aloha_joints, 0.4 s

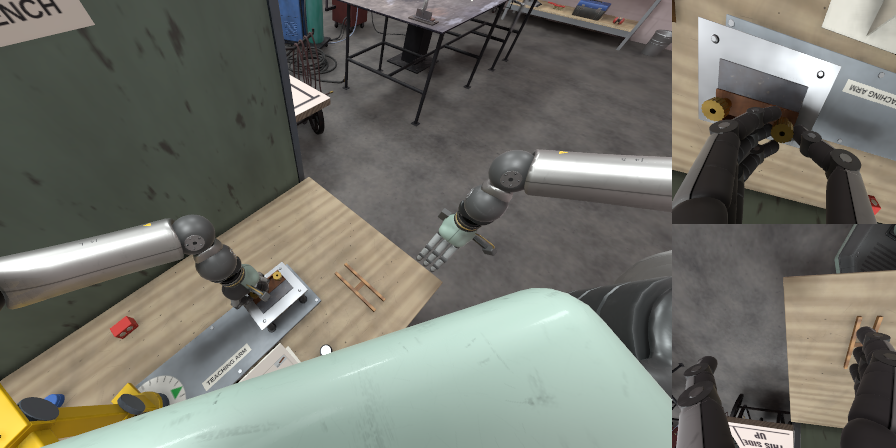R joints 101 83 -126 125 -64 -22 8, 376 -422 215, 15 -8 -99, -48 87 -14, 126, tips 0 -86 138, 23 85 140, 0 85 140, -23 84 140. L joints 70 38 -101 111 -70 -24 111, 411 142 139, 4 -5 -100, -65 76 -6, 19, tips 0 18 145, 23 -12 146, 0 -19 147, -23 -12 146. Torso joints 933. Base. Camera 123 -22 835, 54 -16 -83, -28 -96 0
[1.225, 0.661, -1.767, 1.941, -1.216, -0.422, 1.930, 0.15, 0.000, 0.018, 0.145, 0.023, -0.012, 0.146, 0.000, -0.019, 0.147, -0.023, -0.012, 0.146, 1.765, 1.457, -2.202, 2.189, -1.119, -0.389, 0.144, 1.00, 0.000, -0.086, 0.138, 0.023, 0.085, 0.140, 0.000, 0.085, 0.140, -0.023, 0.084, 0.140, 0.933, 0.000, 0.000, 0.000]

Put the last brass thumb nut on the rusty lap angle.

[1.286, 0.653, -1.845, 1.916, -1.151, -0.343, 1.173, 0.03, 0.000, 0.012, 0.143, 0.023, -0.013, 0.146, 0.000, -0.011, 0.144, -0.023, -0.012, 0.146, 1.763, 1.455, -2.203, 2.188, -1.117, -0.389, 0.144, 1.00, 0.000, -0.087, 0.138, 0.023, 0.085, 0.140, 0.000, 0.085, 0.140, -0.023, 0.085, 0.140, 0.933, 0.000, 0.000, 0.000]
